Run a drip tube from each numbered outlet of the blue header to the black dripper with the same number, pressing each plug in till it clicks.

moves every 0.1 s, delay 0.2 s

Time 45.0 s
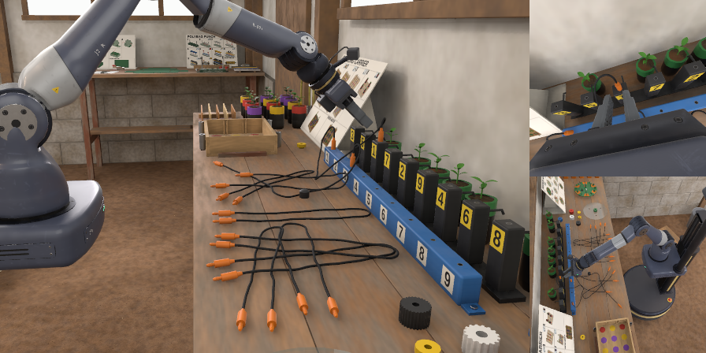C517 R556559538570571510514500401021e448482498

R471503506498500519500
R471503506497500519500
R471504506497500519500
R471504506498500519500
R472505505498500519500
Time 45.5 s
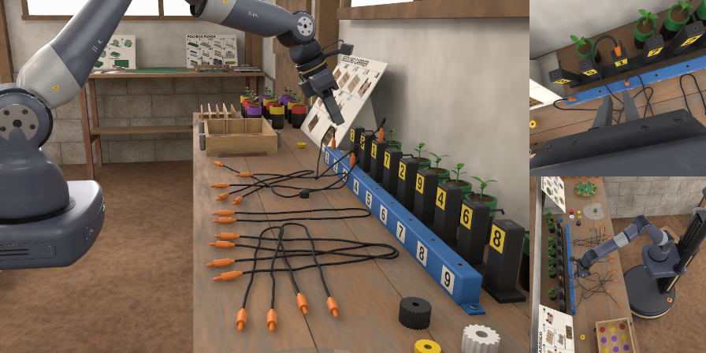C517 R540560541543590506514500401021e444479499

R472507505497500519500
R472509505497500519500
R472511505498500518500
R472512505498500518500
R471513505497500519500
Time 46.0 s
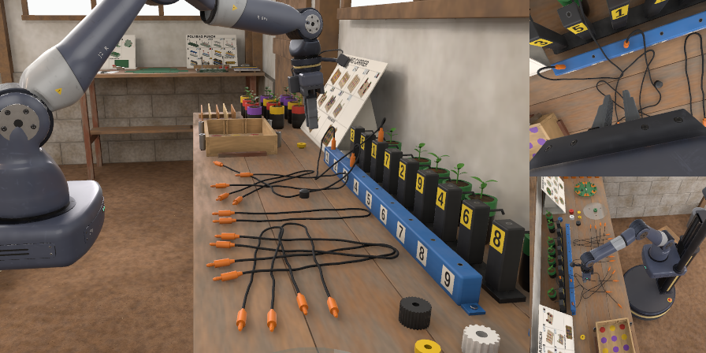C517 R525564544509600501514500401021e448484503

R471516505497500519500
R472518505498500519500
R472520505498500519500
R473521505498500518500
R472522506497500518500
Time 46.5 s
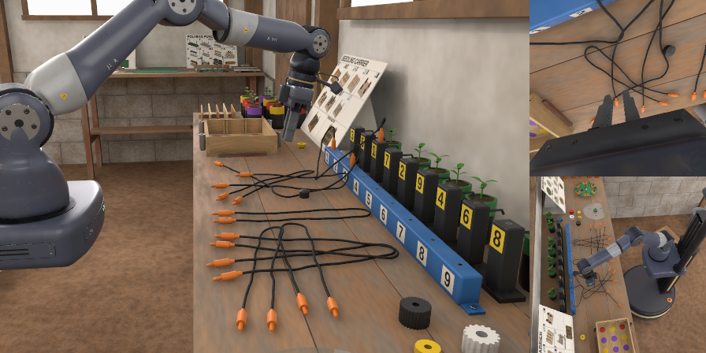C517 R510573547474597497514500401021e454494508

R473521505497500518500
R477518504498500516500
R482514503499500512500
R488509502500500508500
R492505501500500505500
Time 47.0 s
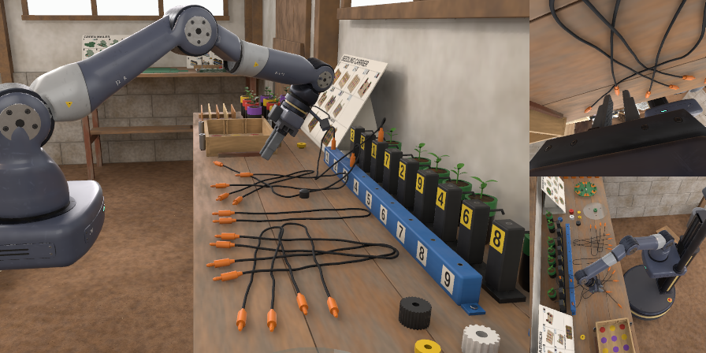C517 R497584550446583492514500401021e460508513

R496502499
hold
hold
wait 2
R490501498500504502497
R480504497499507504500
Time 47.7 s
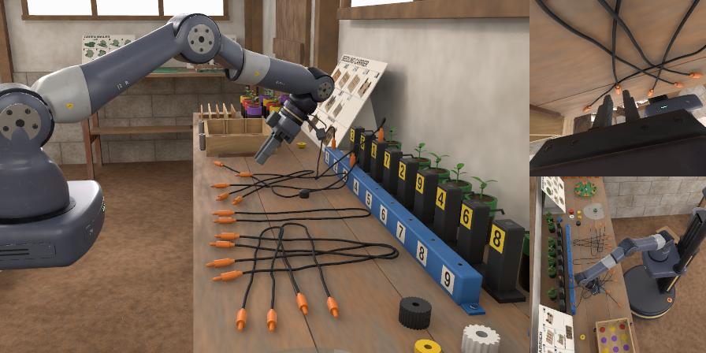C517 R494586551440580492514500401021e461512514

R473506496499509504500
R472508497500510504500
R481511497500507504500
R492513498500503502500
R500510499
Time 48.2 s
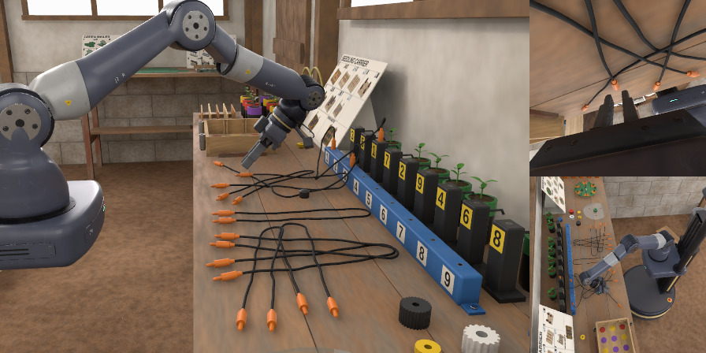C517 R484589550435576499501500400018e458505512

R504506499
R507503498
R508500498
R509500499
R508500499
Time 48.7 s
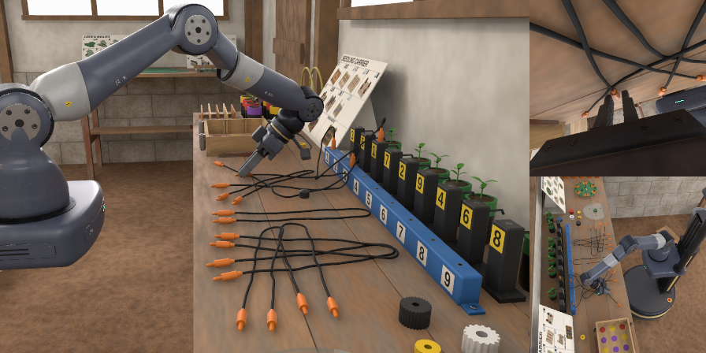C517 R484594550434575501499500400018e460508512

hold
hold
R497500499
R496501499
R497501499
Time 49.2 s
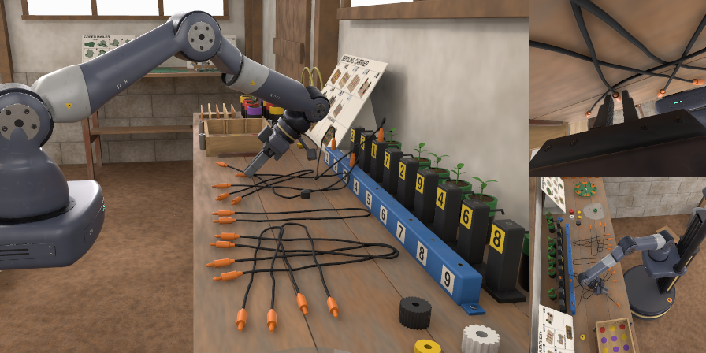C517 R487594550434575501499500400018e462511512

R499501499
R499500499500500500482
hold
hold
hold
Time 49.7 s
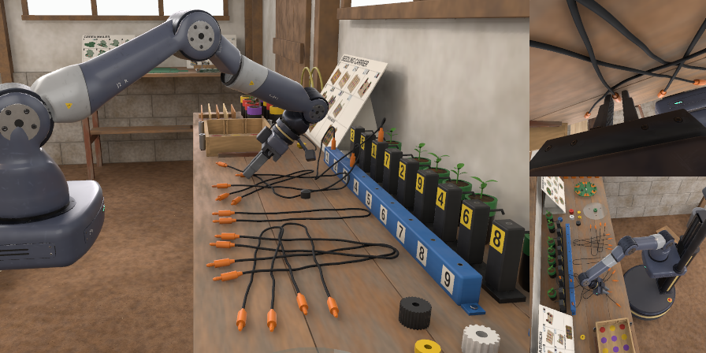C517 R487595550434575501499500400014e461510512

hold
hold
R499485499500500495500
R500471499500500491500
R506466500500499486500
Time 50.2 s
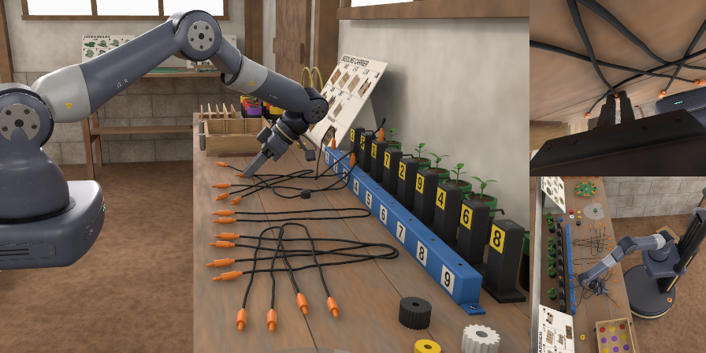C517 R487595550434575501499500400011e461510512

R514473500500499483500
R520481501500498482500
R524487502500498482500
R525491502500498482500
R525492501500498482500
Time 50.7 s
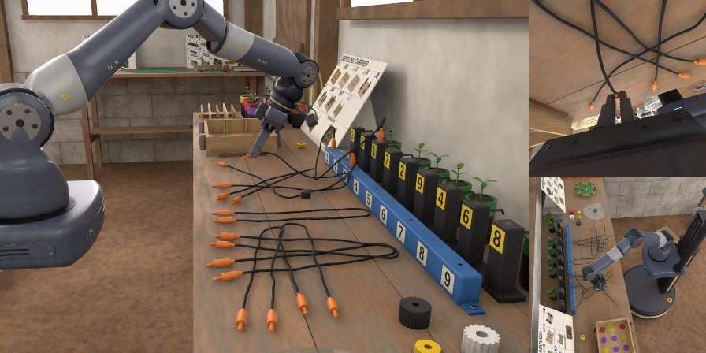C517 R492582550455589500500500400011e453494510

R525492502501497481500
R525492502501497481500
R525491502501498481500
R525491501501498482500
R526491501501498482500
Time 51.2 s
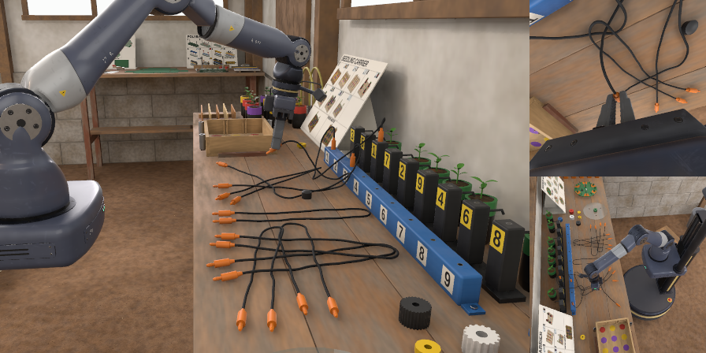C517 R506577552488599499505500400011e448488509

R526492502501498482500
R525491502502498481500
R525491502502498481500
R525491501502498482500
R526491502502498482500
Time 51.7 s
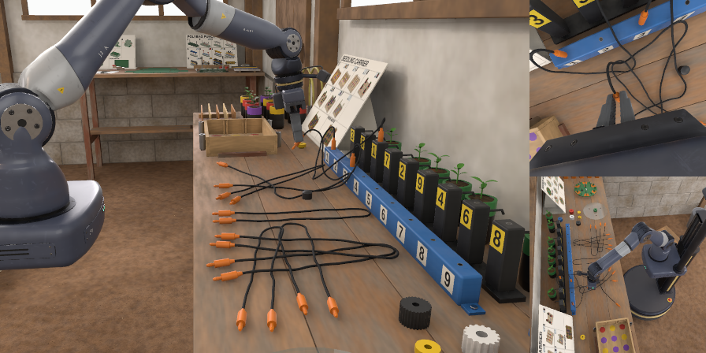C517 R521573553521598502508500400011e444483508

R526491502502498481500
R526494502502498482500
R528500501502498482500
R528508501502498483500
R523514502502499487500
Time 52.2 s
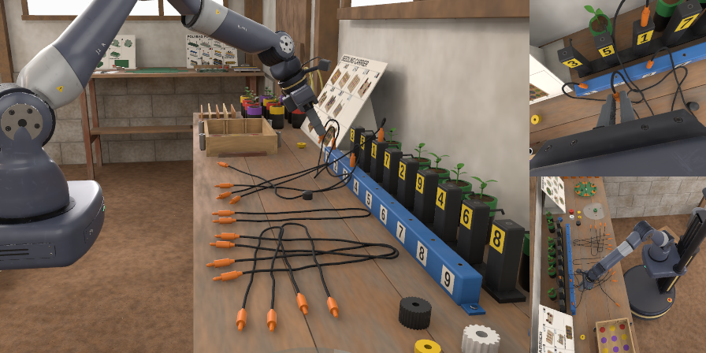C517 R535569555553585507512500401011e442482508

R516515502501500491500
R509510501501500494500
R504506500
R502502498500500499500
hold
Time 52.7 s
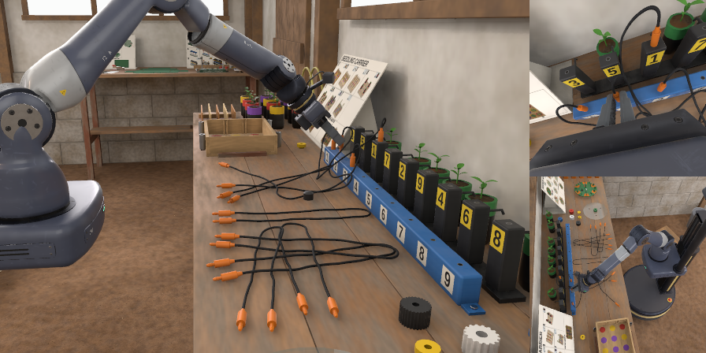C517 R546575557569571510514500401011e447488510

hold
hold
hold
hold
hold
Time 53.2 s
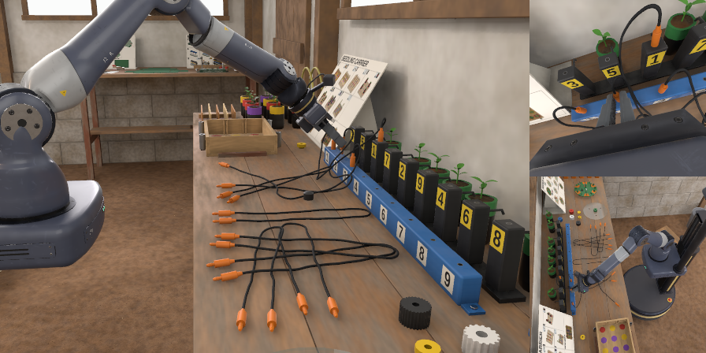C517 R547576557570571510514500401011e448489511

hold
hold
hold
hold
hold
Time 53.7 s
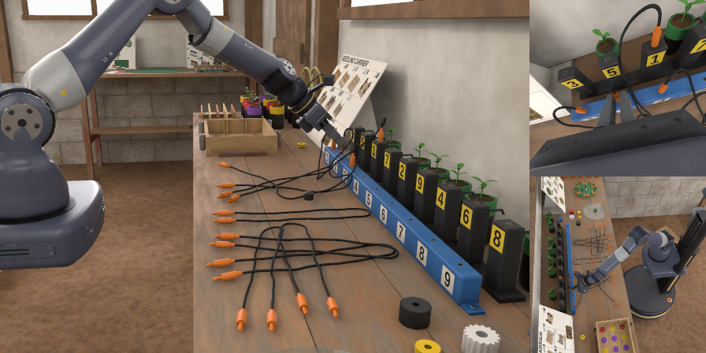C517 R547576557570571510514500401011e448489511

hold
hold
hold
R499501499501500496500
R499504499501500494500
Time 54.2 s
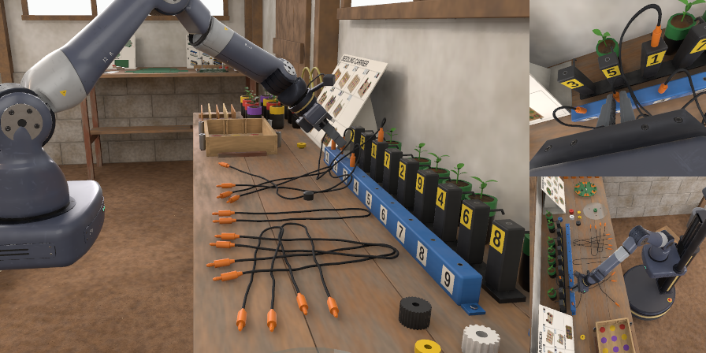C517 R547576557570571510514500401011e448489511

R498505499
R498505499
R499506499500500499500
R499507499
R499510498
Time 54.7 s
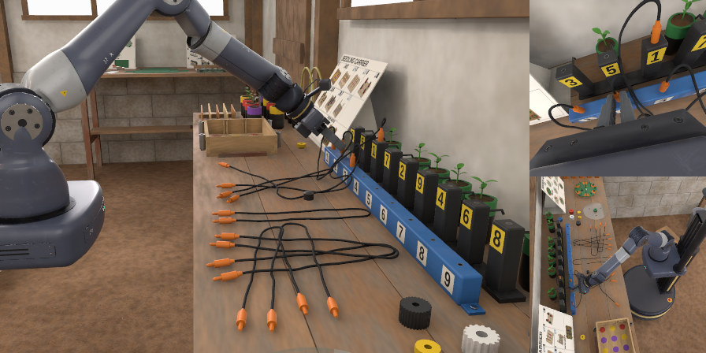C517 R547579557573567510514500401011e448489511

R499513498
R498515498
R498516498
R499506499
R499498499
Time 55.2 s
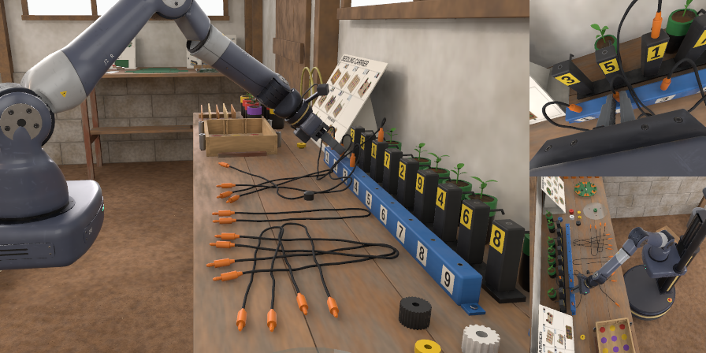C517 R547581557575565510514500401011e449491512

R499496499
hold
R499496499
hold
hold
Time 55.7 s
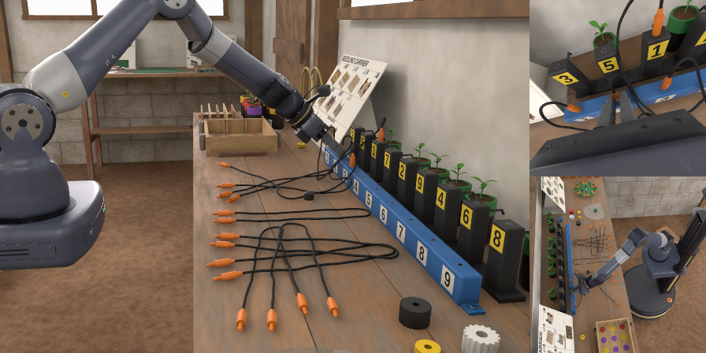C517 R547582557574567510514500401011e449491512

hold
hold
R499499499500500500500
hold
hold
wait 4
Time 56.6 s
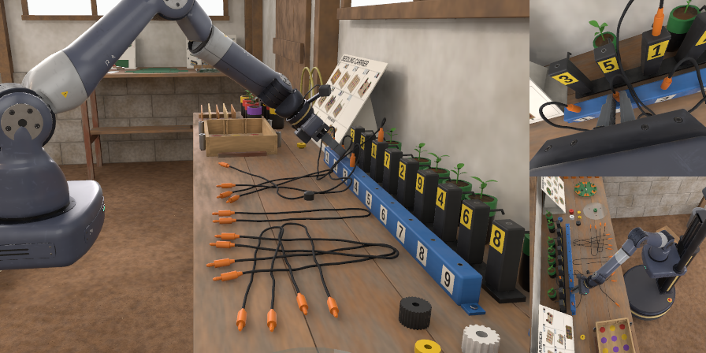C517 R547582557573567510514499401011e449491512

hold
R499499499500500500510
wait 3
R497497498
R490487497501500499500
R481478497501501500500
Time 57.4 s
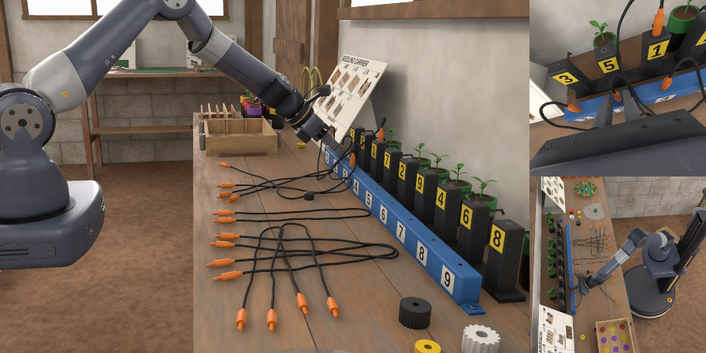C517 R547582557573567510514499401021e449491512

R473475497500503505500
R470478498499505509500
R473484500499508513500
R477491502499510515500
R478494503499509516500
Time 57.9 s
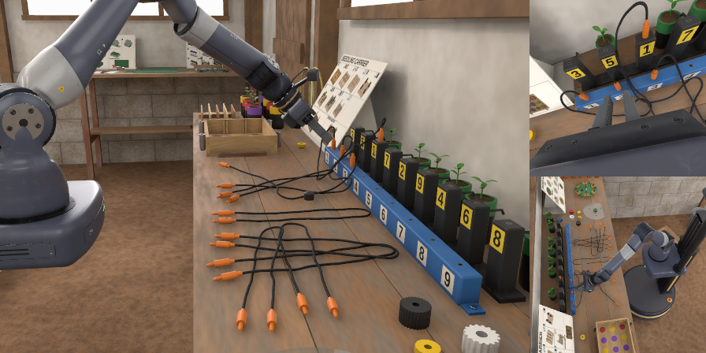C517 R536572556570571507510500400021e441481510

R478494503500509516500
R479493502501510516500
R479493502502510516500
R478494503502510516500
R479494502502509516500
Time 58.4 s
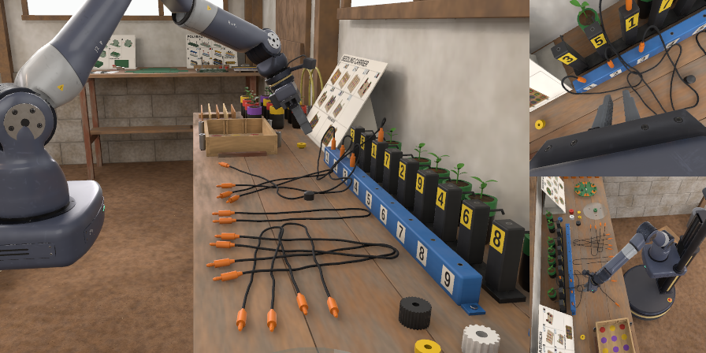C517 R525568557547588496492500400021e438480511

R479495502503509516500
R480497502504510516500
R480499503505510515500
R480500503505509515500
R479500502505509515500
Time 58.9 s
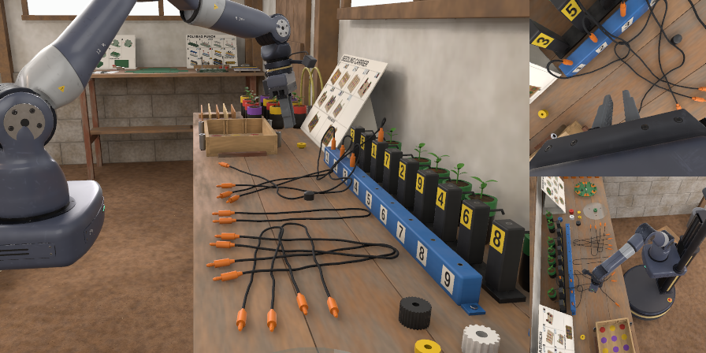C517 R513566559517598495474500403021e440482512

R479503502506510515500
R479505502506510514500
R480507502507509514500
R480509503508509514500
R480511502508510514500
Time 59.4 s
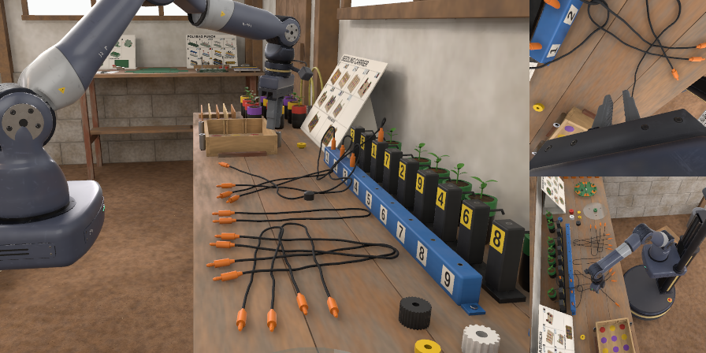C517 R503568561490599505457500410021e443484510

R480512502508510513500
R479514503509509513500
R480516502510509513500
R480517502510510513500
R480517502510510512500
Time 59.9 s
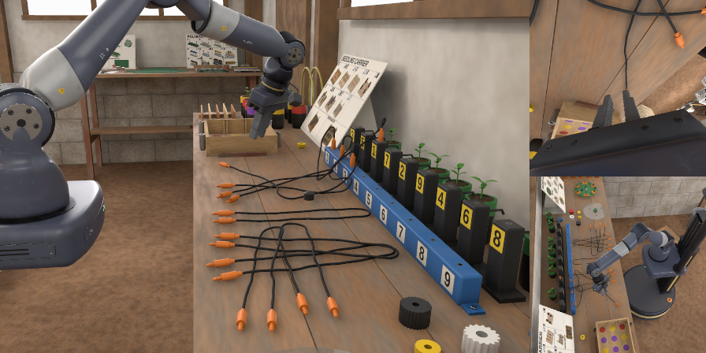C517 R492574563468592523442500419021e446485508

R480516502511509511500
R482514502510508509500
R486512501508507508500
R490508500506505505500
R494504500504503503500
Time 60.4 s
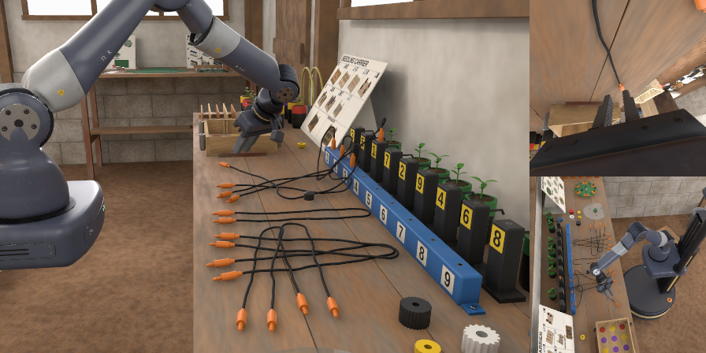C517 R482584565455577546429500430021e450487505

R497501500
hold
hold
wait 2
R494502505500498500500
R488504511500496500500
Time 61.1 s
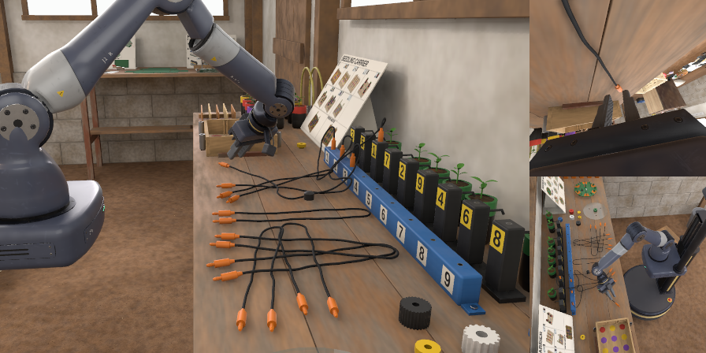C517 R479587565453571553425500434021e451488504

R485507515500495500500
R485509515500496500500
R489511511500497500500
R494510505
R497509501
